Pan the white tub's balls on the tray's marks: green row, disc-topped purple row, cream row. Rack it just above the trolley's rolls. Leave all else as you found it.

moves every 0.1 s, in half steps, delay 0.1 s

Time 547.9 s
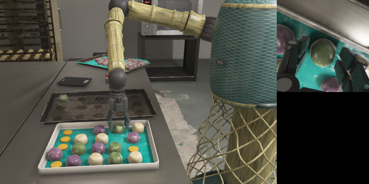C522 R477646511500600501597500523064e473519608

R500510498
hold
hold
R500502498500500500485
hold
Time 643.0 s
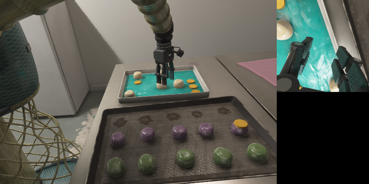C528 R519593454500600500432500427051e490479352

R442502578500532500500
R445504575501530502500
R442506578501520502500
R438506584
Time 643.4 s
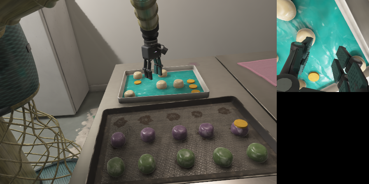C528 R506593470500600499418500443051e492477367

R435506587500504500500
R437506586502506499500
R442510578502506499500
R452514565501504502500
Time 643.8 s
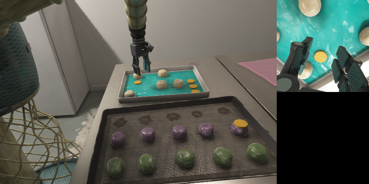C528 R492594488501600500416500446051e493476384

R469520542
R486524520
R497518508
hold
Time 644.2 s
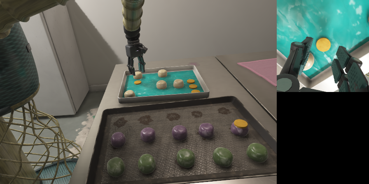C528 R487598493500600500415500447051e493478391

hold
hold
hold
R500512500
R498524501
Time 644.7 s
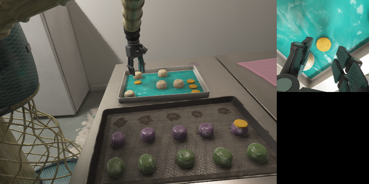C528 R487599493500600500416500446051e493479391

R496542501
R497556503
R499556503
R501544502
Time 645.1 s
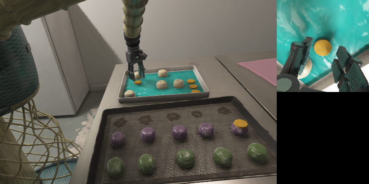C528 R487609493499600500416499446051e494484394

R501532502
R501522502
hold
R501504502
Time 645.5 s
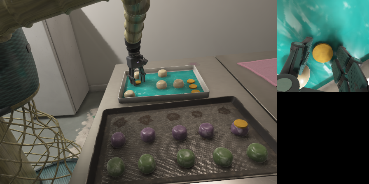C528 R487613493500600500416500446051e495487395

R501502502499500498485
hold
hold
hold
